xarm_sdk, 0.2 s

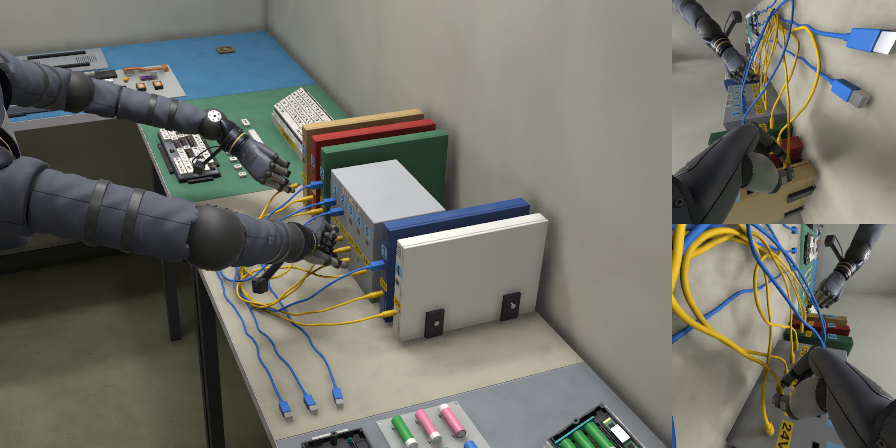R 679 -38 66, 78 0 -62, 0 100 0, 0, tips 15 36 125, 16 57 127, 6 44 67, -10 42 59, -21 40 54. L 680 299 65, 79 0 -62, 0 100 0, 0, tips 15 -39 125, 15 -61 126, 7 -43 67, -10 -41 60, -21 -40 54. Base. Camera 167 -1375 983, 31 81 -50, 94 -35 1
right.set_servo_cartesian([679.0, -38.0, 66.2, 179.9, 51.7, 179.7])
right.set_gripper_position(0)
right.move_thumb(15.2, 35.7, 124.9)
right.move_index(15.8, 56.9, 127.0)
right.move_middle(6.3, 44.0, 66.6)
right.move_ring(-9.7, 41.6, 59.4)
right.move_little(-21.2, 40.3, 54.1)
left.set_servo_cartesian([680.1, 299.5, 65.3, 180.0, 52.0, 179.8])
left.set_gripper_position(0)
left.move_thumb(14.9, -38.8, 124.5)
left.move_index(15.4, -60.9, 125.7)
left.move_middle(6.7, -43.5, 67.4)
left.move_ring(-9.6, -41.3, 60.4)
left.move_little(-21.3, -40.4, 54.2)
base.move(0.0, 0.0, 0.0)

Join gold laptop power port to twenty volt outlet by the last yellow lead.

right.set_servo_cartesian([681.2, -37.9, 65.4, 179.9, 51.3, 180.5])
right.move_thumb(16.4, 44.1, 122.6)
right.move_index(16.9, 49.6, 124.6)
right.move_middle(6.3, 44.3, 66.5)
right.move_ring(-9.8, 41.5, 59.3)
right.move_little(-20.9, 40.4, 54.3)
left.set_servo_cartesian([682.7, 301.4, 65.0, 179.4, 51.3, 176.9])
left.set_gripper_position(1)
left.move_thumb(13.8, -43.1, 123.3)
left.move_index(16.9, -54.6, 124.3)
left.move_middle(6.7, -43.5, 67.5)
left.move_ring(-9.7, -41.3, 60.6)
left.move_little(-20.9, -40.5, 54.2)
base.move(0.2, 0.0, 0.0)
